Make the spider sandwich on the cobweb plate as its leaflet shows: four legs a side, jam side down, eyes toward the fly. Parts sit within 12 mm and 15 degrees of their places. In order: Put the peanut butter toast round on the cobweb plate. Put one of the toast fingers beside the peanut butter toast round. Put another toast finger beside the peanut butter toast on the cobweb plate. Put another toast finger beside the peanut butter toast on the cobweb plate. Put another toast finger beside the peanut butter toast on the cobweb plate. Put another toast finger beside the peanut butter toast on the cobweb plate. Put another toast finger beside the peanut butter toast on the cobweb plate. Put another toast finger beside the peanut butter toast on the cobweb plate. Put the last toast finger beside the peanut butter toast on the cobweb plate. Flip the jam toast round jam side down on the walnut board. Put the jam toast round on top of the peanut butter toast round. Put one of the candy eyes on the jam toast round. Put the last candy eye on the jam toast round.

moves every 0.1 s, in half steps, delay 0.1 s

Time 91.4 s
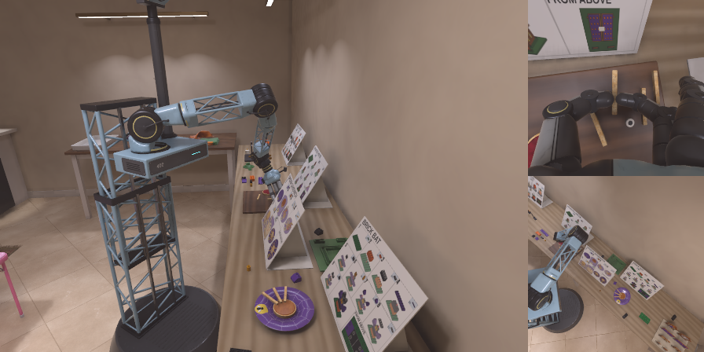C520 R525683671548586483483490402002t500485658i530609669m500510660r470609669e497539605

hold
hold
hold
R497494497
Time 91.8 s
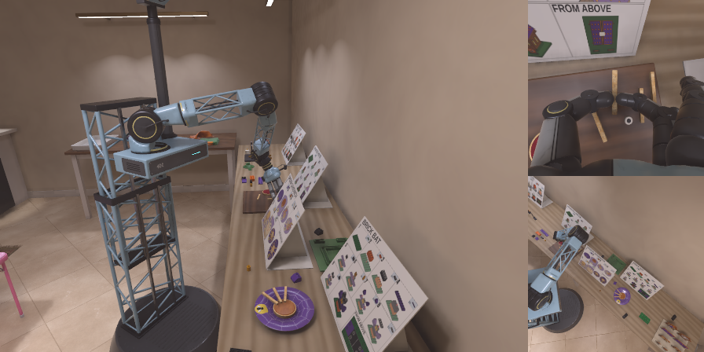C520 R525681671548586483483490402002t500485658i530610668m500510660r470610668e497537604

R496486493500502500500
R493470487500504500500
R487458482501506499500
R481442473501510499500
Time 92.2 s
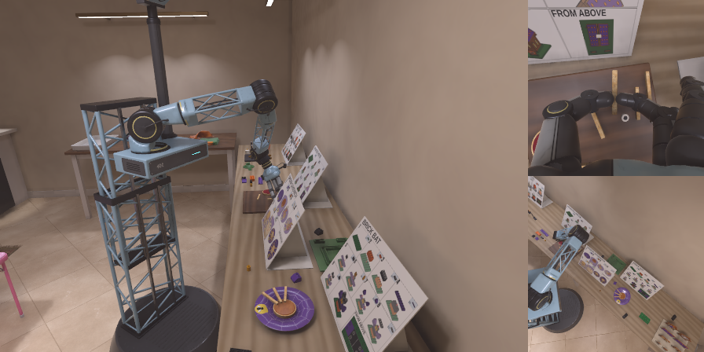C520 R524677669548586482481490402002t500485658i530610668m500510660r470610668e497534603

R474428463500512497500
R468416455500516497500
R464408448500518497500
R464404445500520497500
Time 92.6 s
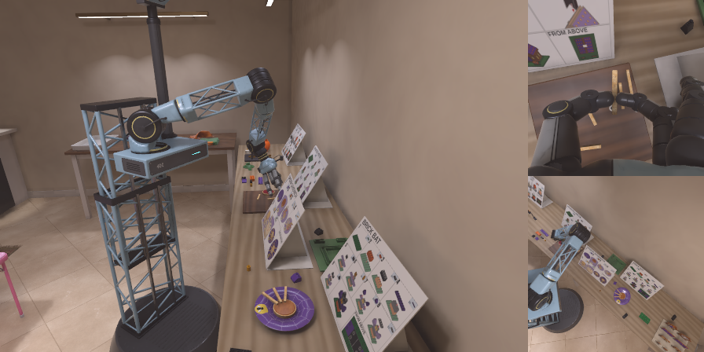C520 R518662661548585479473491404002t500485658i530610668m500510660r470610668e495522597

R464402442500522497500e476418454
R463402441500522500500e473420451
R464402440500522500500e466416452
R464404440500522500500e461414451
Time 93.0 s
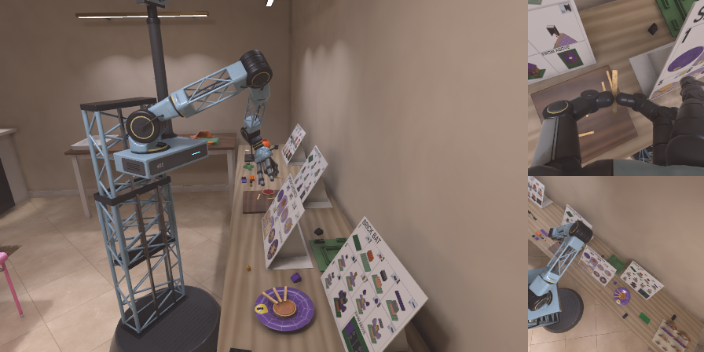C520 R511643650546585473459493409002t500485658i530610668m500510660r470610668e490505588

R464404440500522500500e454416450
R464404437500522500500e449416447
R465406435500522500500e443416447
R465406435500522500500e437416444
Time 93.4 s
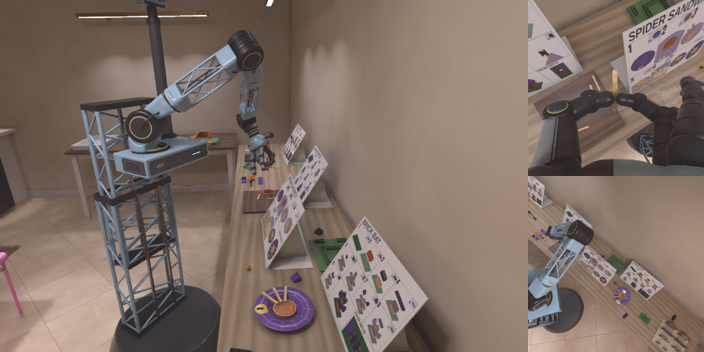C520 R503621636542585467445495417002t500485658i530610668m500510660r470610668e478484574

R470406434500524500500e432416444
R470408431501524499500e423418444
R470408428501524499500e415420444
R471410427500524500500
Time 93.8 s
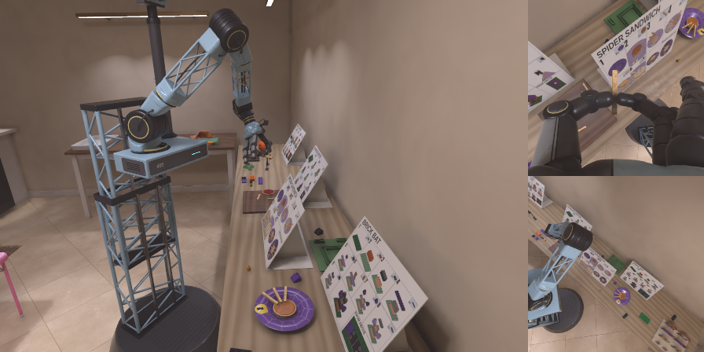C520 R498605624538585463434497425002t500485658i530610668m500510660r470610668e468471566

R474410427501524501500
R475418428501524501500
R477422430500524500500
R482430432500524500500e405448468
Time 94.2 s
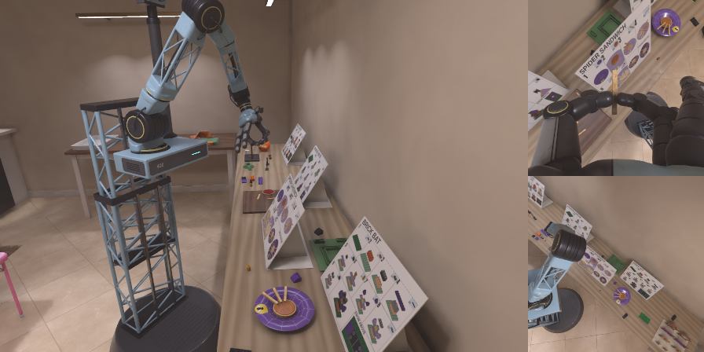C520 R492588609532585459423498436002t500485658i530610668m500510660r470610668e447455555

R485436435500522500500e411456471
R488442435500520500500
R490448436500520500500
R491452441499520499500
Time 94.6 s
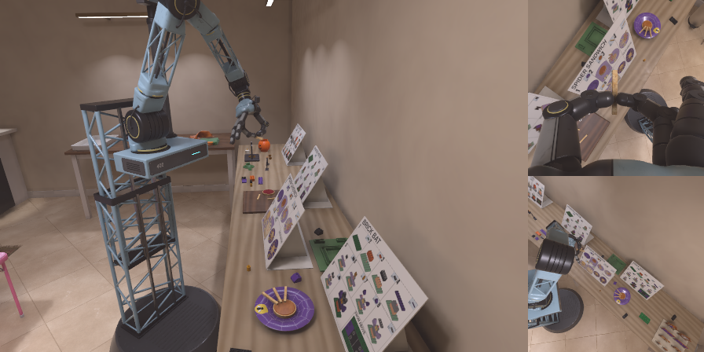C520 R489576596527585455415499448002t500485658i530610668m500510660r470610668e428446549

R492456442499518499500
R494458438499518501500
R495460431499520501500e424474521
R498464428500522500500e414468553
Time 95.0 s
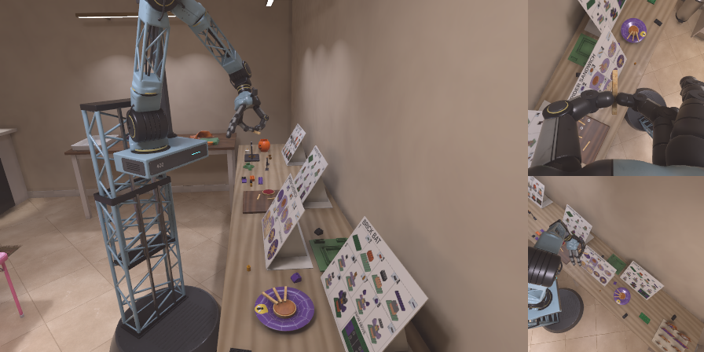C520 R487567584521586452409499459002t500485658i530610668m500510660r470610668e413440547

R501466425499524499500e424472552
R502468418499526499500
R509476402499528501500e472494509
R513484392499530501500e490498496
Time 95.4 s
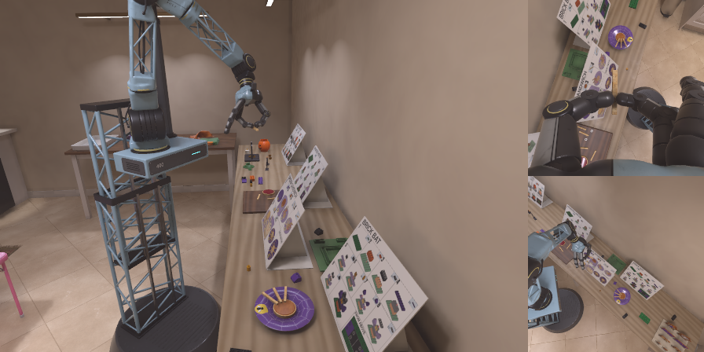C520 R488560565511586449403499478002t500485658i530610668m500510660r470610668e397435554

R519496392499530501500
R522512392499530501500
R526528391497528503500
R527540395497526503500
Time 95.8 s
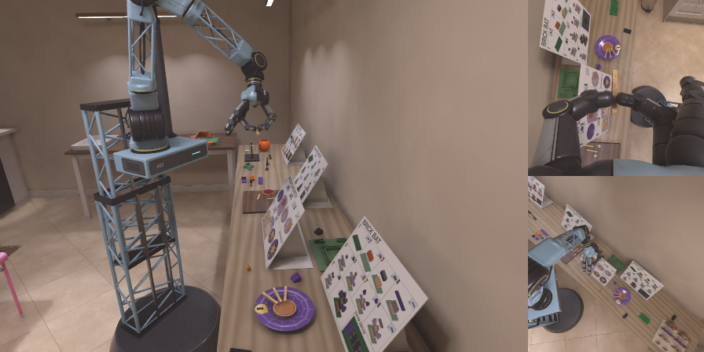C520 R492562543499586448400498498002t500485658i530610668m500510660r470610668e403438544

R530550404497524503500
R532562408497524503500e573554412
R533572412497522503500e576560414
R533580418497520503500e573564423
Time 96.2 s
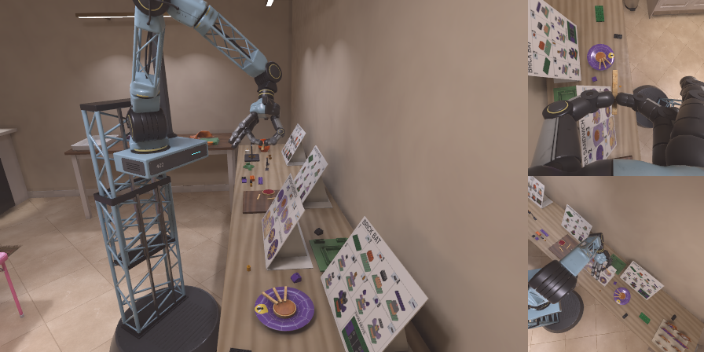C520 R497571527489585449401495513002t500485658i530610668m500510660r470610668e413445531

R533582423499518501500e570566431
R532588428499516501500e567568434
R530592432500514503500e566570439
R529598436500514503500e565576443
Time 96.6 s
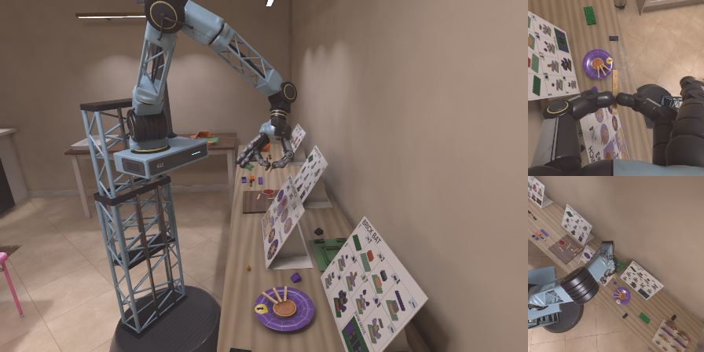C520 R503588511480585450404493526002t500485658i530610668m500510660r470610668e428459516

R528598440500514503500e562578449
R528600443499512501500e559580451
R526602445500510500500
R526604447501510501500
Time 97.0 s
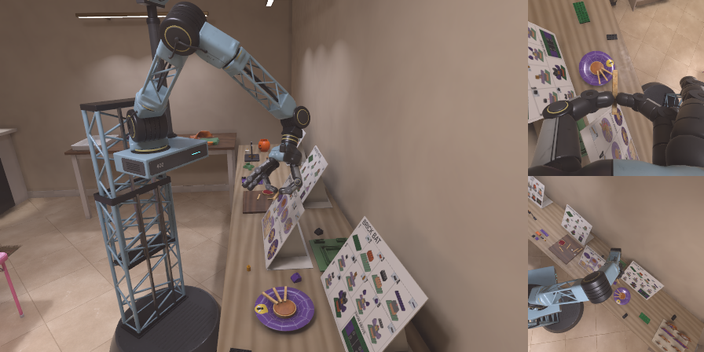C520 R509610498473584453407490536002t500485658i530610668m500510660r470610668e443479503

R526606450501510501500
R525608455501510501500
R522610457503510500500
R519610460503508500500e536592466
